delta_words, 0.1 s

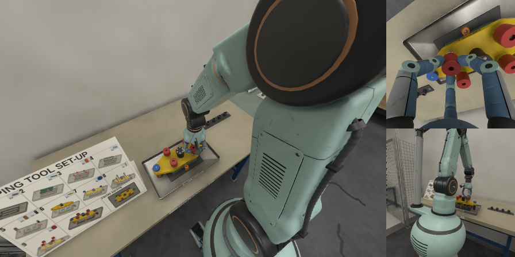R 3 549 342, -2 100 0, -93 -2 38, 26, tips 0 -20 147, 18 11 146, -20 11 146. Base. Camera 694, 0 77 64, 100 0 0

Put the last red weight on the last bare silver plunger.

R down 8 away 1 tipaway 0 close 14t500514494i483492492m517490491 B500500500
